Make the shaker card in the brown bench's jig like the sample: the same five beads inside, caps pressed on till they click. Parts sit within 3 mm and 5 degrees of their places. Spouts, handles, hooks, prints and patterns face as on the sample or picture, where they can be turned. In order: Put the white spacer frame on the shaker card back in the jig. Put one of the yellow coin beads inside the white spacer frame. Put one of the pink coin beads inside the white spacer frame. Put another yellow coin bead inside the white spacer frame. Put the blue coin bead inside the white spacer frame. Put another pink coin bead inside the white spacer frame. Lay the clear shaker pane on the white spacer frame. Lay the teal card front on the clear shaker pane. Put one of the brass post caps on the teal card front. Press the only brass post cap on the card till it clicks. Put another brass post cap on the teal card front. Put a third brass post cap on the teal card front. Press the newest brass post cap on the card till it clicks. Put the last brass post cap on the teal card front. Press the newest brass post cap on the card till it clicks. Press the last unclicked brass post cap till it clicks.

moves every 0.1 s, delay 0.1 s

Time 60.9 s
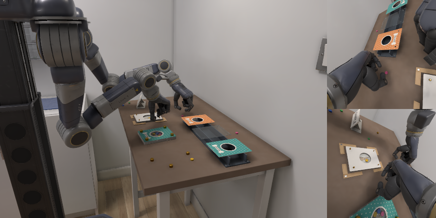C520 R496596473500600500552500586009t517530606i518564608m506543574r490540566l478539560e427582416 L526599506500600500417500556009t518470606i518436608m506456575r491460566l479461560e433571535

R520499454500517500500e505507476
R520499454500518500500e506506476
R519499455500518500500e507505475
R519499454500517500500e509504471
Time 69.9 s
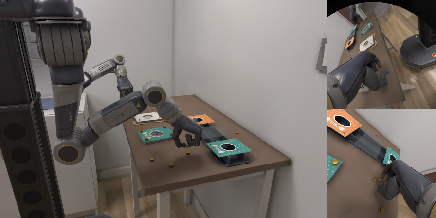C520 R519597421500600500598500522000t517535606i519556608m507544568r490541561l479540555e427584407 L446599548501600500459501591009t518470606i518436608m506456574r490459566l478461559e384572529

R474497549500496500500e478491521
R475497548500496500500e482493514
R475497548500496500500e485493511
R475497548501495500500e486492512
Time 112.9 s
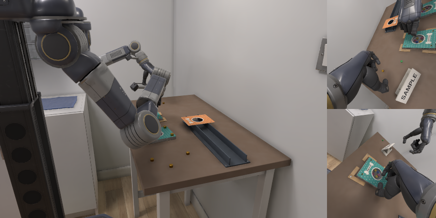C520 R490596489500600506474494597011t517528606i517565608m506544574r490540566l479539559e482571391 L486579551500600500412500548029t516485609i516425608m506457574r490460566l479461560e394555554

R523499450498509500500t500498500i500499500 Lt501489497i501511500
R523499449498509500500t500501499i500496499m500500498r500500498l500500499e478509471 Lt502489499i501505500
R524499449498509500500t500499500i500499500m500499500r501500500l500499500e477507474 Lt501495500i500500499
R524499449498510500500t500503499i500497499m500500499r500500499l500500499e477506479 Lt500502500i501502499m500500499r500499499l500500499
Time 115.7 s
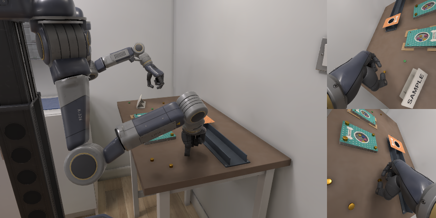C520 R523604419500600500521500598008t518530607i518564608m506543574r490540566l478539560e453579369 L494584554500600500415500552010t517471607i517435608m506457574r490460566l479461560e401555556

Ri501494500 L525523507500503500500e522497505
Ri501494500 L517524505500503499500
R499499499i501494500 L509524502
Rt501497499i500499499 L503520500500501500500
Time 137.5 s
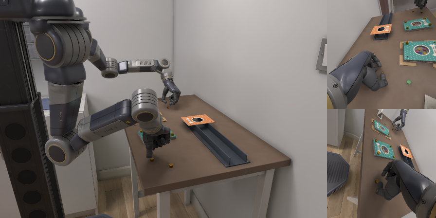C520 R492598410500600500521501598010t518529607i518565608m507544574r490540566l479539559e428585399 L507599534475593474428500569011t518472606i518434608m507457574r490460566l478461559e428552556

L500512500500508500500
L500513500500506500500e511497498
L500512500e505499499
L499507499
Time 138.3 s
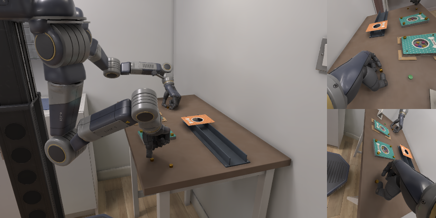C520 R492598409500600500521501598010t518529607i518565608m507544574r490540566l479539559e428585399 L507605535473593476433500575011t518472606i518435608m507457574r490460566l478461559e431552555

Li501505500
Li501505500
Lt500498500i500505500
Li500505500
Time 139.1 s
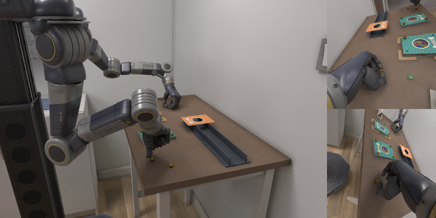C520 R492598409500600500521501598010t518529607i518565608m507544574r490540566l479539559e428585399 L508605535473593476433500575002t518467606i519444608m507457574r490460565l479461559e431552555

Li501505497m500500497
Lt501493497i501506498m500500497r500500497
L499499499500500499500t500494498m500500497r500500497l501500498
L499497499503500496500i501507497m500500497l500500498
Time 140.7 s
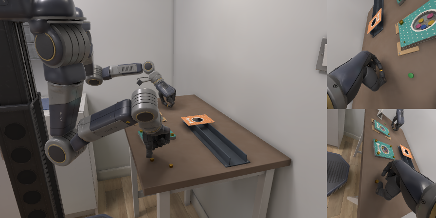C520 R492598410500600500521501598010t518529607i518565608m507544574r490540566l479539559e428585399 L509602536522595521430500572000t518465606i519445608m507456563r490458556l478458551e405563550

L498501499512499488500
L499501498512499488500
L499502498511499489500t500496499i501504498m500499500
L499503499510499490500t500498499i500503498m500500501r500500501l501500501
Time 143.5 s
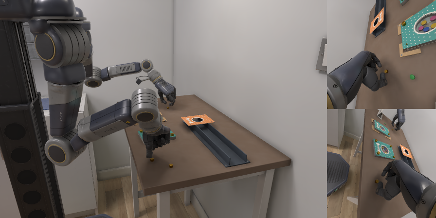C520 R492598410500600500521501598010t518529607i518565608m507544574r490540566l479539559e428585399 L508599535516598516428500570009t518470606i518435608m506457574r490460566l478461559e408562551

L499498500489500510500
L499498500490500509500
L500498499492500508500
L500499499
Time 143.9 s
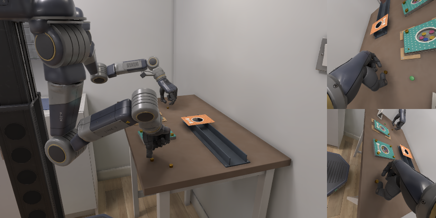C520 R492598410500600500521501598010t518529607i518565608m507544574r490540566l479539559e428585399 L508598535501600501428500570009t518470606i518435608m506457574r490460566l478461559e415558554

L499500499499500501500
hold
L499499500
hold
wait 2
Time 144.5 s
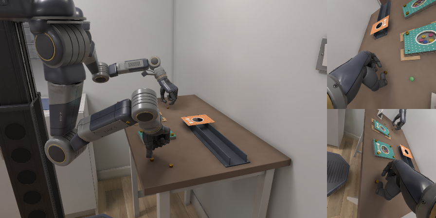C520 R492598410500600500521501598010t518529607i518565608m507544574r490540566l479539559e428585399 L508598535500600500428500570009t518470606i518435608m506457574r490460566l478461559e415558554

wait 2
L499506500500497500500
L499513501500496500500e497503497
L500514500500497500500
L500512499
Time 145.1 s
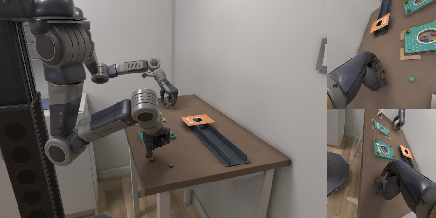C520 R492598409500600500521501598010t518529607i518565608m507544574r490540566l479539559e428584399 L508602536500600500426500567009t518470606i518435608m506457574r490460566l478461559e414559553

L499508498
hold
hold
Lt500496500i500505500
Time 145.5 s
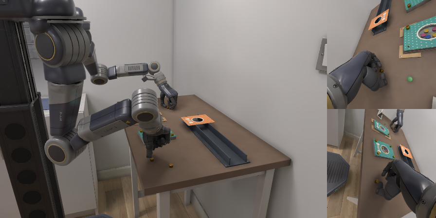C520 R492598409500600500521501598010t518529607i518565608m507544574r490540566l479539559e428584399 L508605535500600500425500567009t518470606i518435608m506457574r490460566l478461559e414560552

Lt500495500
Li500506500
Li501506499
Li501506500
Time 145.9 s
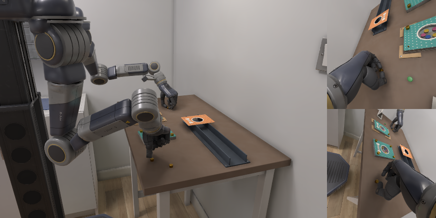C520 R492598410500600500521501598010t518529607i518565608m507544574r490540566l479539559e428584399 L508605535500600500425500567002t518466607i518441608m506457574r490460566l478461559e414560552

Lt500501500i500501499
Lt501496497i501506496m500500499r500500499l501500499
Lt502488492i503512491m500500497r500500497l501500497
L499498500t502482489i504517489
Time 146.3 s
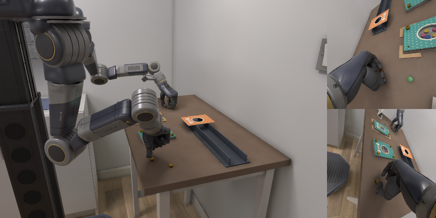C520 R492598410500600500521501598010t518529607i518565608m507544574r490540566l479539559e428584399 L508605535500600500425500567001t518466606i518443608m506457573r490460565l479461558e414560552

L499492500t501484491i503515490m500500497r500500497
L498485498t501487493i503513493m500500497r500500497l501500498
L494482491t501490495i502510495m500500497l501500498
L488482482m500500497r500500497l500500498
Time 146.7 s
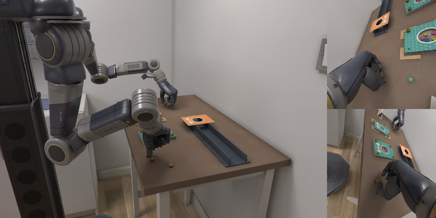C520 R492598410500600499521501598010t518529607i518565608m507544574r490540566l479539559e428584399 L507600534500600500425500567001t517466606i518443608m506457569r490460561l479461555e413559553

L480487469m500500497r500500497l500500498
L474493460e481510491
L475496461t502489494i502511493m500500497r500499497l500499498e482509491
L479498468t502487493i502513492m500500497l500499498
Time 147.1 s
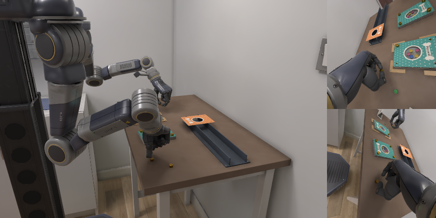C520 R492598409500600500521501598010t518529607i518565608m507544574r490540566l479539559e428585399 L497596519500600500425500566001t517466606i519444608m506457566r490460558l479460553e406563550

L486503480t502485491i502515490m500499498
L493507490t503483490i502517489m500499498r500499499l500499499
L498505496i502516489l500499499
L499502498t503488494i501512493m500499498r500499499
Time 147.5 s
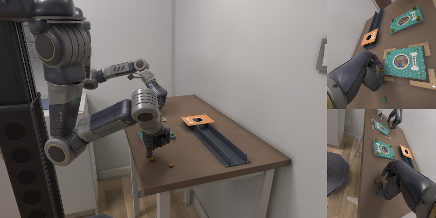C520 R492598409500600500521501598010t518529607i518565608m507544574r490540566l479539559e428585399 L493598513500600500425500566001t516466606i519444608m506456563r490459557l478459551e402566547

Lt503490495i502510494r500499499l500499499
hold
Lr499498499
hold
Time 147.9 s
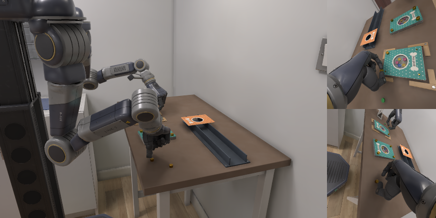C520 R492598409500600500521501598010t518529607i518565608m507544574r490540566l479539559e428585399 L493598513500600500425500567001t517466606i520444609m506455562r490458556l478458550e402566546

hold
hold
hold
L498500500502500496500
L498500500504500491500
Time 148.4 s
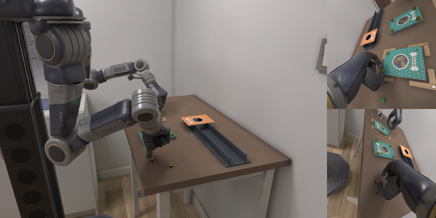C520 R492598409500600500521501598010t518529607i518565608m507544574r490540566l479539559e428585399 L493598514502600501425501567001t517466606i520444609m506455562r490457555l478458550e401566546

L497500499505500488500t504490495m500500501
L497500498506500487500
L498500498506500487500
L499500499505500489500
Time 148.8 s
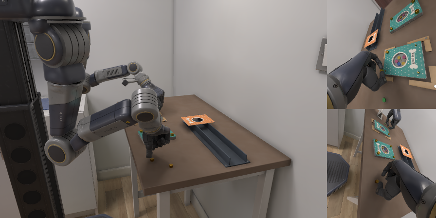C520 R492598409500600500521501598010t518529607i518565608m507544574r490540566l479539559e428585399 L493599514521597509426510567001t519466607i520444609m506455563r490457555l478458550e391570538

L499500499
hold
hold
hold
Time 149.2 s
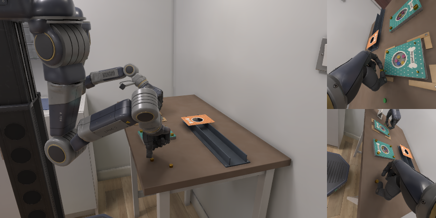C520 R492598409500600500521501598010t518529607i518565608m507544574r490540566l479539559e428585399 L493599513526596511427512567001t519466607i520444609m506455563r490457555l478458550e389570536

L499499499500500499500
hold
hold
hold
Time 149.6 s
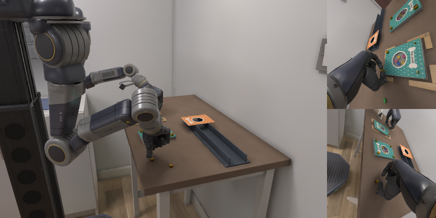C520 R492598409500600500521501598010t518529607i518565608m507544574r490540566l479539559e428585399 L493599513526596511427512567001t519466607i520444609m506455563r490457555l478458550e389570536

L499500500
hold
L498502499
L498504497
L498505497e499497503
L499505499e499495507
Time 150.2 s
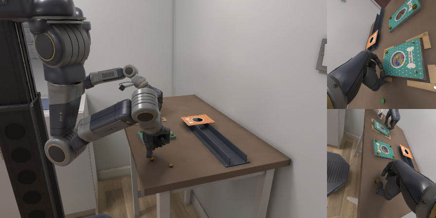C520 R492598409500600500521501598010t518529607i518565608m507544574r490540566l479539559e428585399 L493600513526596511427512567001t519466607i520444609m506455563r490457555l478458550e388570536

Le500496505
hold
hold
hold
Lt501494497i500506496
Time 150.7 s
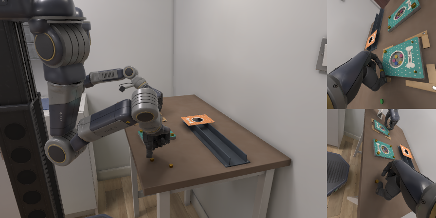C520 R492598409500600500521501598010t518529607i518565608m507544574r490540566l479539559e428585399 L493601513526596511427512567001t519466607i520444609m506455563r490457555l478458550e388569538

Lt500499500i500501500
Lt500501500i500499500
Lt500503501i500497500
Lt500504500i500496500
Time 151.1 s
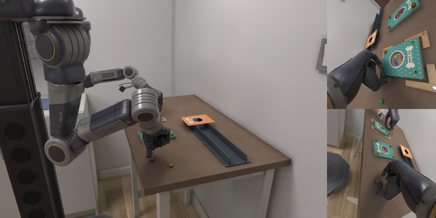C520 R492598409500600500521501598010t518529607i518565608m507544574r490540566l479539559e428585399 L493601513526596511427512567003t519467607i520443609m506455563r490457555l478458550e388569538

Lt500504500i500496500
Lt499501499i499496499m500501504r500502504l501502503
Lt499498499m500501506r500501503l500501503
L499498499500500501500t499498500m500500506r500502507l501502506
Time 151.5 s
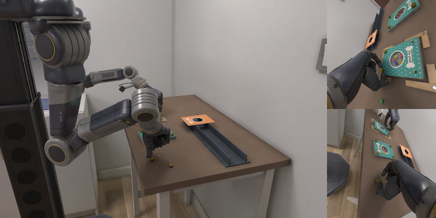C520 R492598409500600500521501598010t518529607i518565608m507544574r490540566l479539559e428585399 L493601513526596511427512567008t519470606i519438608m506456566r490458558l478459553e388569537

L500495498499500502500i499500500m500500506r500501504l500501503
L502494497498500505500m500500505l501502504
L505497496496501510500m500501505r500500502l501501503
L506500495495501513500r500500502
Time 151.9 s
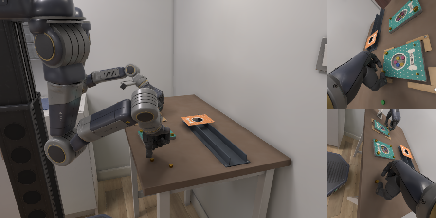C520 R492598409500600500521501598010t518529607i518565608m507544574r490540566l479539559e428585399 L494600512518598508426508567007t518469607i518438608m506456573r490459562l479461557e394569541

L505501496494501514500r500500502
L503503498495501512500t499500500r500500502l500500501
L501505499497500507500
L499508500499500504500t499499500
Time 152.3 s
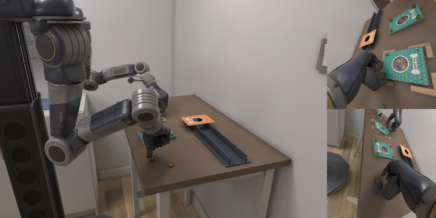C520 R492598409500600500521501598010t518529607i518565608m507544574r490540566l479539559e428585399 L495600511501600501426500568006t518468605i518438608m506457574r490459565l479461559e404566546

L499510499t499500501r500501501
L500513499
L501515499
L501516499t500502505
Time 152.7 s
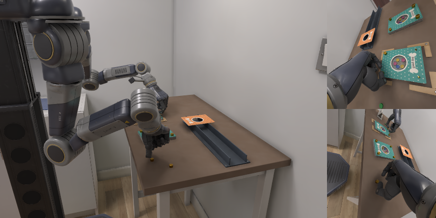C520 R492598409500600500521500598010t518529607i518565608m507544574r490540566l479539559e428585399 L494602511499600501426499567004t517466602i518438608m506457574r490460566l478461559e404566546

Lt500503507
L502511497t500505509
L502505498
L502498499t501506510
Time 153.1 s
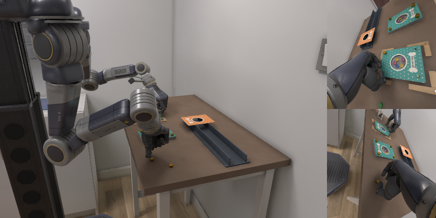C520 R492598409500600500521500598010t518529607i518565608m507544574r490540566l479539559e428585399 L494601511499600501426499568003t517466603i518438608m506457574r490460566l478461559e405566546

L501492500t501506508
L500491501t500506506
L498494501
Lt500499498
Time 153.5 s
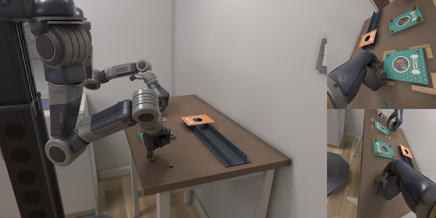C520 R492598409500600500521501598010t518529607i518565608m507544574r490540566l479539559e428585399 L495598511499600500427499568009t518472611i518438608m506457574r490460566l478461559e406566547

Lt500497496
Lt500496496
R499503499 L500496499
R498510499 L500489499
